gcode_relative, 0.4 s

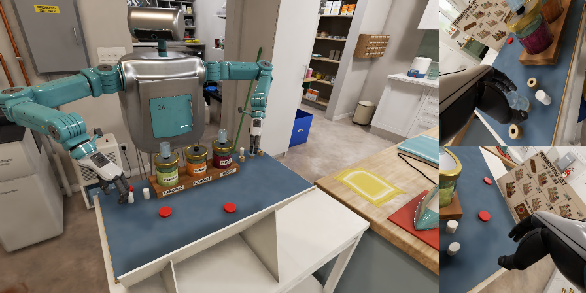R 502 -320 1024, 0 0 -100, 83 56 0, 46, tips 16 16 125, 21 77 126, 4 78 125. L 383 288 966, 0 -1 -100, -82 57 0, 48, tips 15 -15 125, 21 -78 125, 4 -79 126. Base. Camera 1086 -331 1480, -74 46 -49, 51 86 4

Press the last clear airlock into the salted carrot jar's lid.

T1 G91 G1 X0.0 Y0.0 Z0.0 A0.0 B0.0 C0.0 S45.8
T2 G91 G1 X0.1 Y0.2 Z0.4 A0.0 B0.0 C0.0 S24.4
T2 M100 (thumb) -0.1 -13.7 0.0
T2 M100 (index) -0.5 12.3 0.0
T2 M100 (middle) 0.0 12.3 0.1
